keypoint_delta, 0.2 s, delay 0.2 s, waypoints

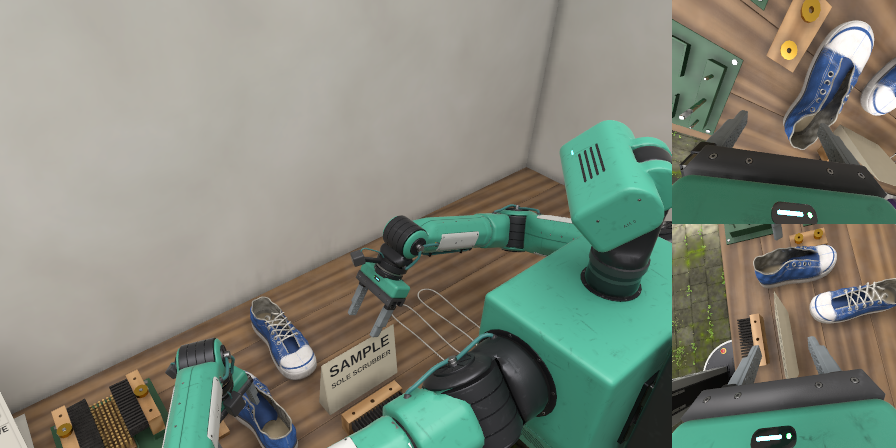R 33 865 830, -41 87 -28, -57 -1 82, 69. L -233 953 646, 13 99 9, 55 -15 82, 104. Base. Camera 1073, -2 59 81, 100 3 0

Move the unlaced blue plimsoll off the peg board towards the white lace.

R500500500500500500500500499 L522486554505508475477497507 B500500500
